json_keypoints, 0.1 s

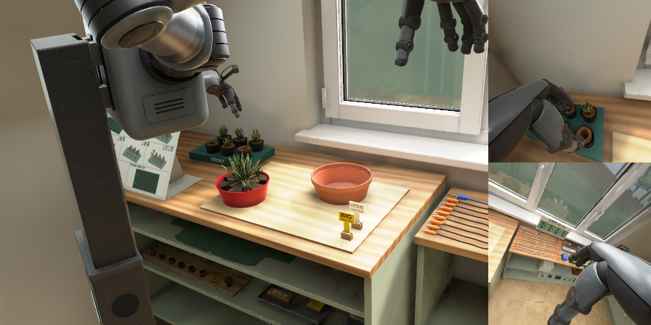R 382 -449 1362, 0 0 -100, 100 0 0, 96, tips 17 -13 122, 29 106 123, 6 107 125, -18 107 121. L 475 540 1019, 28 -18 -94, -44 -90 5, 54, tips 17 -12 123, 27 -82 125, 6 -82 124, -13 -40 66. Base. Camera -189 -998 1520, 37 84 -39, 89 -44 -10
{"right": {"points": [382.1, -448.6, 1481.7, 324.4, -448.8, 1361.5, 440.4, -448.3, 1361.9], "thumb": [16.8, -12.7, 121.9], "index": [29.1, 106.0, 123.5], "middle": [5.6, 107.0, 124.6], "ring": [-18.0, 106.8, 121.1]}, "left": {"points": [441.5, 562.1, 1132.0, 458.7, 507.0, 1020.5, 490.8, 573.3, 1017.2], "thumb": [16.8, -11.5, 123.4], "index": [26.7, -81.7, 124.8], "middle": [5.6, -82.0, 124.3], "ring": [-13.1, -40.4, 66.4]}, "base": [0.0, 0.0, 0.000]}

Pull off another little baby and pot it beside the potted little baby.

{"right": {"points": [382.0, -448.6, 1481.4, 324.4, -448.8, 1361.2, 440.4, -448.3, 1361.6], "index": [29.1, 105.9, 123.5]}, "left": {"points": [445.9, 553.0, 1133.9, 454.2, 495.8, 1022.4, 496.5, 556.5, 1019.0], "thumb": [16.7, -11.6, 123.5], "index": [26.9, -81.8, 124.8], "middle": [5.6, -82.1, 124.3], "ring": [-13.3, -40.6, 66.0]}, "base": [0.0, 0.1, 0.000]}
